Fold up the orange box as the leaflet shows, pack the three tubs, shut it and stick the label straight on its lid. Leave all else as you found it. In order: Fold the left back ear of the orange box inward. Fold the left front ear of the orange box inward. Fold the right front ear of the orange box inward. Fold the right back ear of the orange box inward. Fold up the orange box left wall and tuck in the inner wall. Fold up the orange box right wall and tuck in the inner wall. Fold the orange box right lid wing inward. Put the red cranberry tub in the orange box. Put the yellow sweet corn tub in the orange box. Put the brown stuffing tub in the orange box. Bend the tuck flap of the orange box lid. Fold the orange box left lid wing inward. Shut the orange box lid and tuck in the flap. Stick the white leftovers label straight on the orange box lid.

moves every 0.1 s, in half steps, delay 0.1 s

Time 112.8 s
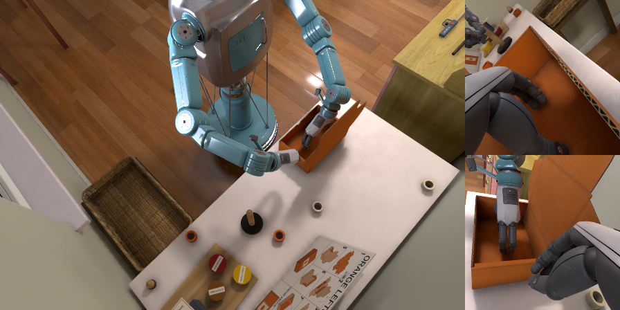C563 R518771376505590543600495499003t516539623i521555625m504557625e438737398 L548800412502600497568501573065t515494624i521414626m503413625e554742497

R498494446542558487500t501507497i500494498m500497499 Lm501500500
R499496447542558487500t500495502i501503501m500501501 Li500495499
R506498448541556485500t500501500i500499500
R518502449537554483500t500498501i500501500
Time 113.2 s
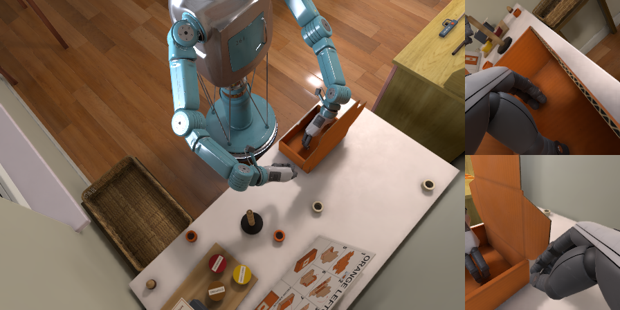C563 R519769366535571561590494456000t515541623i521554625m504555624e433741399 L548800412502600497568500573067t515494625i521412626m504413625e554742497

R539506454532550484500t500497501i500502501m500501501
R560512460525544483500
R570514480519532484500e536518512 Lt500498499
R569512514517516483500e531520515 Li500497499
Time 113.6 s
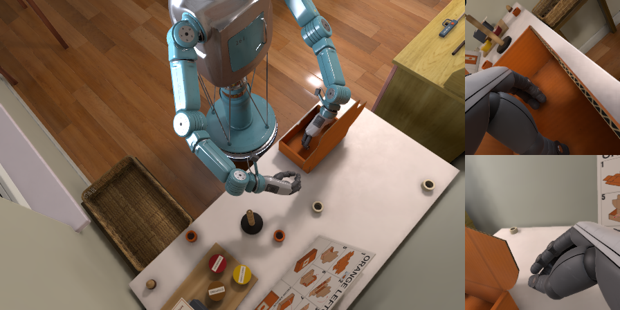C563 R531769357565550558568498426003t515538624i521556626m504556625e438745402 L548800411503600498568500573067t515494625i521411625m504413625e554742497

R551506528513504485500
R524504518 Lt499498500i501498500
hold
Li501500501m499499501
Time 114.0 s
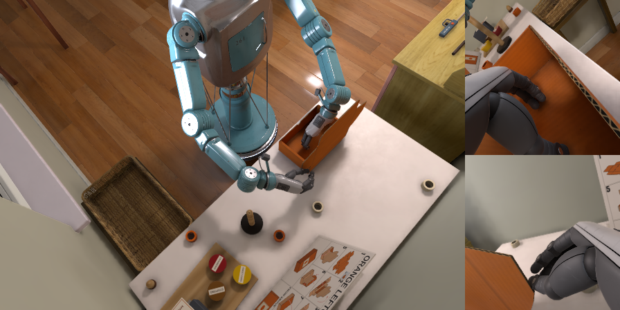C563 R537769361569542559566498425004t515538624i521556626m504556625e441747404 L548800411503600497568500574068t515495624i521410625m505413625e554742497

Lt499497501
Li500501501
Rt500499501
R504502498 Lt499496501i500501500
R504504498 Li501502500
hold
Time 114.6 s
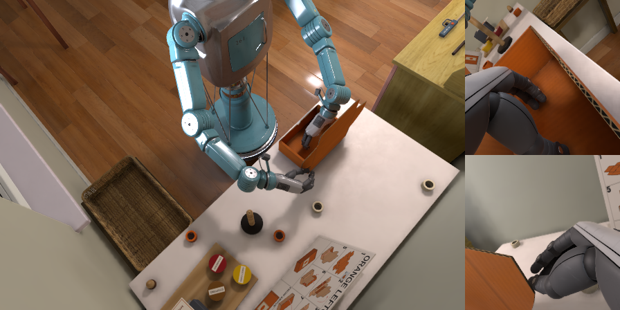C563 R537769361569542559566498425005t515537625i521556626m504556625e441747404 L548800411503600497568500574068t515495625i521411625m504413625e554742497

Lt499496500
hold
Li500503500
R498502499 Lt499495500
R488502513499504502500
R475502531497508500500t500500499 Li501504500m500498501
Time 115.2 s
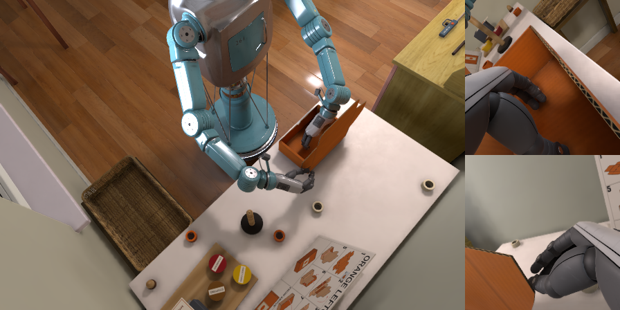C563 R536769362569543558565498424004t515537625i521556626m504556625e438748404 L548800411502600497568500574068t515495624i521411625m504413625e554742497

R468504543494510498500
R468504546493512500500 Lt499494500
R474506548490516500500 Li500504500
R479508552487518500500t500497501
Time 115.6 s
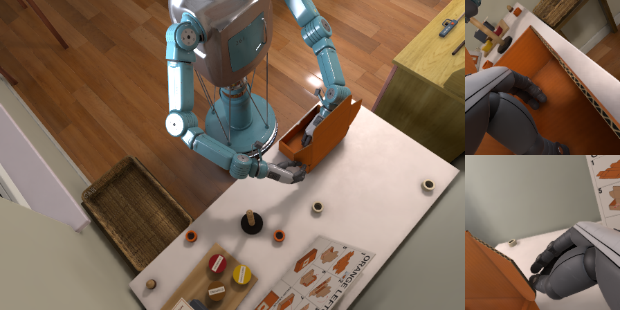C563 R530770371574546549558493419002t515540623i521556626m504556625e420752407 L548800411503600497568500574067t515495624i522412625m504413625e554742497

R493506550487516500500
R506500549488514499500t500495502 Lt498493500m501498500
R520496550488514499500 Li499503501
R531492545485518497500t500494502
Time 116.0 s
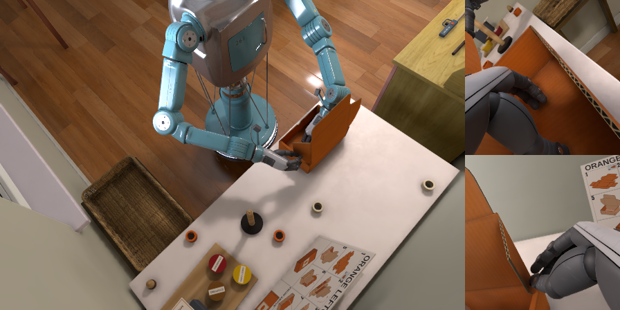C563 R531770382580550534547483413003t514539624i521556626m504556625e413753411 L548800411502600497568501574067t515494624i521413625m505412625e554742497

R539492534481524499500t501494502 Lm500498501
R545492526480526500500 Lm499500500
R551492518480524500500t500501500 Li500502500m499501500
R557496510480522500500t500503499 Lt500495500
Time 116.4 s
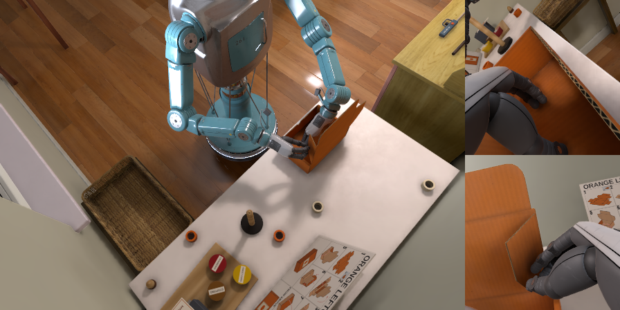C563 R538768387584552515533471410007t515534626i521556625m504556625e424770427 L548800411502600497568501574065t514492624i521414626m504411625e554742497

R548502503483518503500 Li500501500m500501500
hold
R510504497 Lt500498501m500501500
hold
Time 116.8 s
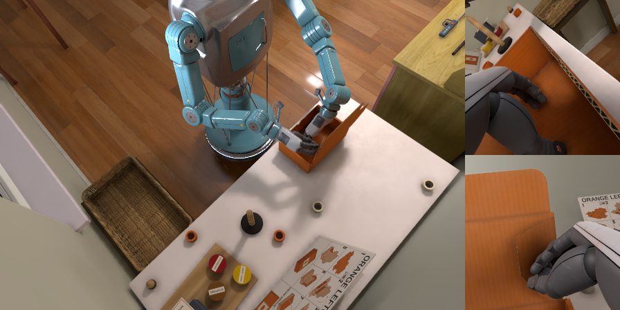C563 R544768387585553504527464411004t515537625i521555625m504556625e433774434 L548800411502600497568501573063t514491624i521414625m504412625e554742497

Ri500502500 Lt501499501i500501500
Lt501500501m500501500
hold
R502504497i500503501 Lt501501500i501500500
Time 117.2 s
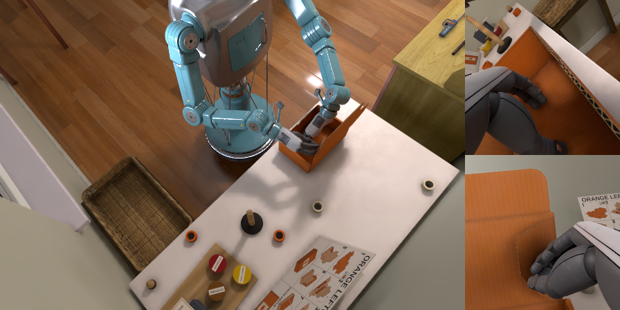C563 R544768387585553504527464410004t515537625i521555625m504556625e433774434 L548800411503600498568500573063t514491625i521414625m504413625e554742497

R504506498 Li500499500
Lt501502500
R502504497i501502501
Lt501503500m501501500
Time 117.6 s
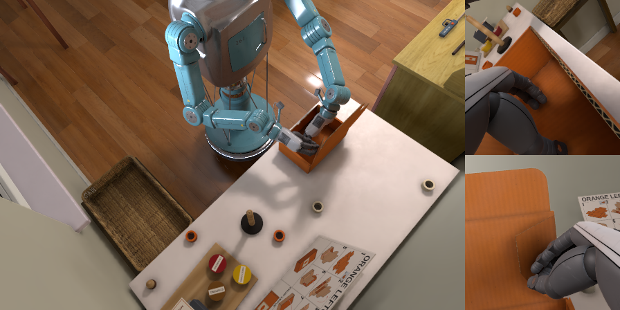C563 R544768387584553504527464410004t515537625i522556625m504556625e433774434 L548800411503600497568500573063t515491625i521414625m504413625e554742497

hold
R500502500t500497500i500505501m500503500 Lt502504500i500498500
R478502513505494504500t500492500i500512500m500508500
R450502528508484509500t500487500i500519499m500513500 Lt502505500
R431498529507474520500t500483500i500524498m500515500e403450433 Lm499500500
